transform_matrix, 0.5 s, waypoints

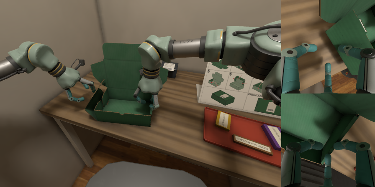R 497 33 880, 1 0 -100, 0 -100 0, 30, tips 0 -23 133, 20 12 132, -20 11 132. L 526 338 888, 30 -36 -88, -4 -93 37, 61, tips 0 37 141, 34 -20 141, -34 -20 141. Base. Head 8 38. Camera 108 16 1250, 77 11 -62, 14 -99 0
right matrix: 1.000 0.000 0.009 0.497 0.000 -1.000 -0.004 0.033 0.009 0.004 -1.000 0.880; gripper: 0.030; thumb: 0.000 -0.023 0.133; index: 0.020 0.012 0.132; middle: -0.020 0.011 0.132
left matrix: 0.951 -0.043 0.305 0.526 0.074 -0.929 -0.362 0.338 0.299 0.367 -0.881 0.888; gripper: 0.061; thumb: 0.000 0.037 0.141; index: 0.034 -0.020 0.141; middle: -0.034 -0.020 0.141
base: 0.000 0.000 0.000
head: 0.145 0.672

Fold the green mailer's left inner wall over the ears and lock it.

right matrix: 1.000 -0.003 0.002 0.495 -0.003 -1.000 0.001 0.031 0.002 -0.001 -1.000 0.866; gripper: 0.052; index: 0.030 0.018 0.139; middle: -0.037 0.018 0.141
left matrix: 0.952 -0.044 0.303 0.528 0.072 -0.929 -0.363 0.272 0.297 0.368 -0.881 0.891; gripper: 0.063; thumb: 0.000 0.041 0.141; index: 0.034 -0.019 0.141; middle: -0.034 -0.020 0.142
base: 0.000 0.000 -0.001
head: 0.147 0.672
